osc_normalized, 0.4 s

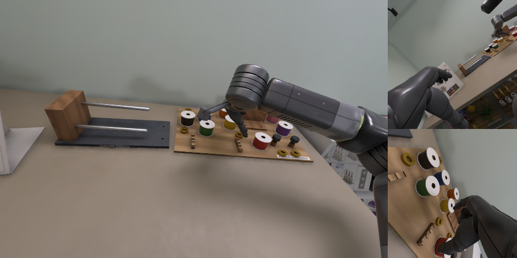R 577 -379 890, -5 -52 -85, 99 -16 4, 60, tips 15 -4 124, 16 98 125, 6 44 74, -10 40 66, -22 39 60. L 200 330 1067, 45 -21 -87, -78 37 -50, 96, tips 15 12 123, 21 -106 124, 4 -106 125, -13 -107 122, -28 -104 102. Base. Head -24 20. Camera 238 -38 1174, 71 -39 -59, -39 -91 13

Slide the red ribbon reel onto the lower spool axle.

[-0.208, -0.433, -0.072, -0.136, 0.059, 0.005, -0.25, 0.000, 0.000, 0.000, 0.000, 0.000, 0.000, 0.000, 0.000, 0.000, 0.000, 0.000, 0.000, 0.000, 0.000, 0.000, -0.003, -0.003, 0.001, 0.000, 0.000, 0.000, -1.00, 0.000, 0.000, 0.000, 0.000, 0.000, 0.000, 0.000, 0.000, 0.000, 0.000, 0.000, 0.000, 0.000, 0.000, 0.000, 0.000, 0.000, 0.000, 0.000, 0.000]
